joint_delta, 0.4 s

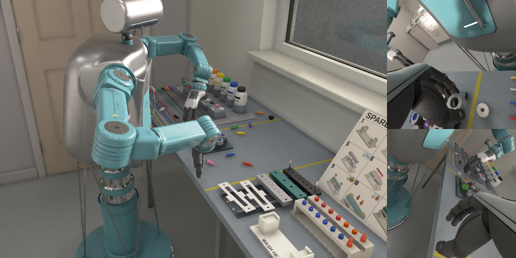R joints 68 84 -72 126 110 -58 -59, 340 -267 72, 0 0 -100, 0 100 0, 42, tips 15 18 124, 24 75 125, 7 75 125. L joints 93 52 -101 131 99 -50 -38, 311 104 66, -1 1 -100, 32 95 0, 28, tips 15 -24 124, 24 -66 126, 6 -69 125. Torso joints 263. Base. Camera 313 -1271 725, 1 89 -45, 100 0 1

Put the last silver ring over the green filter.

R499499499499500501499499t500500500i500500500m500500499 L484295537342536473473485t501487497i499507498m500504499
